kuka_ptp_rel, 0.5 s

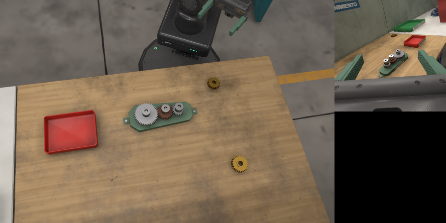R joints -76 -1 138 -81 92 -37, 323 110 236, 93 -36 -8, -37 -92 -12, 110. Torso joints 345. Base. Camera 952 85 929, -38 -5 -92, -29 96 7

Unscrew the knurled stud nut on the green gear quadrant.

PTP_REL {A1 8.84, A2 4.00, A3 -9.33, A4 10.96, A5 -1.23, A6 25.71}
GRIP(87.0)
